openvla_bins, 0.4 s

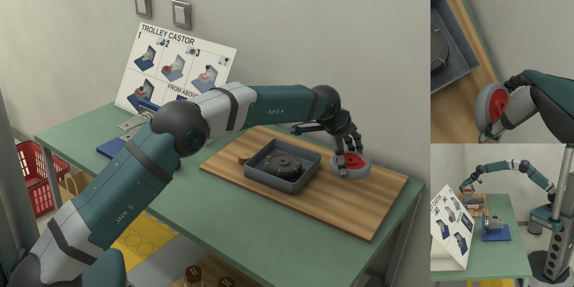R 341 45 1100, 32 89 33, 49 -45 75, 94, tips 15 -12 123, 21 97 125, 4 97 125. Base. Camera 1550, 1 -85 -52

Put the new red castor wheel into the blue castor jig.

62 115 123 128 116 120 210 127 127 128 128 128 128 128 128 128 128 128 128
